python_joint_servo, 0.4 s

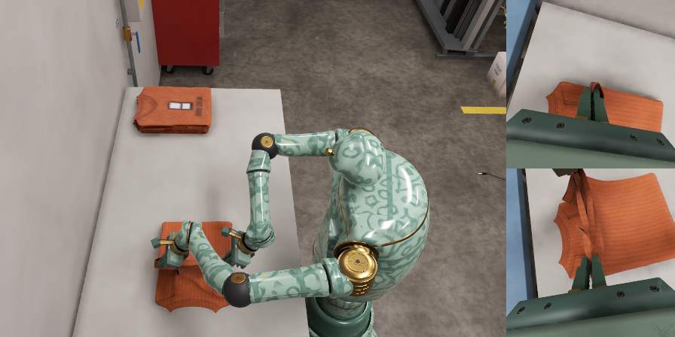R joints 98 -7 -114 96 -150 85 81, 444 107 132, 53 10 -84, 19 -98 0, 6. L joints 91 22 -104 74 78 -74 -83, 652 150 127, 51 10 -86, 20 -98 0, 3. Torso joints 348. Base. Camera 283 940 1563, 7 -66 -75, -99 -16 5
right.servo_j([1.718, -0.128, -1.988, 1.683, -2.609, 1.476, 1.415])
right.gripper.move(0.006)
left.servo_j([1.584, 0.381, -1.818, 1.297, 1.360, -1.284, -1.441])
left.gripper.move(0.003)
torso.move(0.348)
base.move(0.000, 0.000, 0.000)

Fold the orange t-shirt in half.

right.servo_j([1.617, -0.210, -2.019, 1.548, -2.639, 1.434, 1.418])
left.servo_j([1.520, 0.423, -1.833, 1.288, 1.290, -1.205, -1.471])
left.gripper.move(0.001)
torso.move(0.349)
